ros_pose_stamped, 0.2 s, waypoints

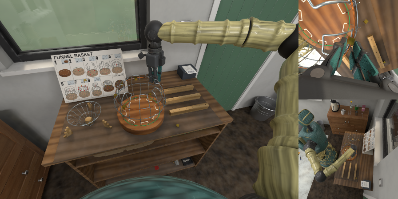R 688 -135 1058, -4 -3 -100, 74 -67 0, 18. Base. Head -9 44. Camera 131 -14 1459, 71 -11 -70, -16 -99 0
pose: {position: {x: 0.6881, y: -0.1355, z: 1.0585}, orientation: {x: 0.913, y: 0.407, z: -0.024, w: 0.008}}
gripper: {position: 0.0185}
base: {forward: 0.0000, left: 0.0000, turn_left: 0.000}
head: {pan: -0.159, tilt: 0.774}

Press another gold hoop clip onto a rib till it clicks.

pose: {position: {x: 0.6881, y: -0.1355, z: 1.0625}, orientation: {x: 0.912, y: 0.408, z: -0.022, w: 0.008}}
base: {forward: -0.0003, left: 0.0000, turn_left: 0.001}
